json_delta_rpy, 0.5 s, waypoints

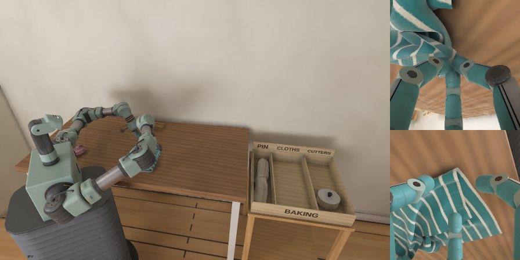R 477 87 965, 0 0 -100, -100 8 0, 52, tips 0 -34 147, 30 17 147, -30 17 146. L 497 378 910, 34 -24 -91, -29 90 -34, 0, tips 0 6 147, 6 -7 148, -7 -7 148. Base. Camera 272 -1027 1880, 33 76 -55, 91 -41 -2

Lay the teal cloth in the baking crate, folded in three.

{"right": {"position": {"x": 0.3, "y": -0.2, "z": 0.0}, "thumb": {"thumb_x": 0.0, "thumb_y": 0.7, "thumb_z": -0.7}, "index": {"index_x": -0.4, "index_y": 0.6, "index_z": -0.1}, "middle": {"middle_x": -0.1, "middle_y": 0.1, "middle_z": -0.1}}, "left": {"position": {"x": -0.9, "y": 0.7, "z": -2.4}, "rotation": {"roll": -0.2, "pitch": -0.1, "yaw": 0.1}, "thumb": {"thumb_x": 0.0, "thumb_y": 8.1, "thumb_z": -2.5}, "index": {"index_x": 4.5, "index_y": 0.5, "index_z": -4.0}, "middle": {"middle_x": -4.5, "middle_y": 0.5, "middle_z": -4.0}}, "base": {"forward": -0.1, "left": 0.0, "turn_left": 0.0}}
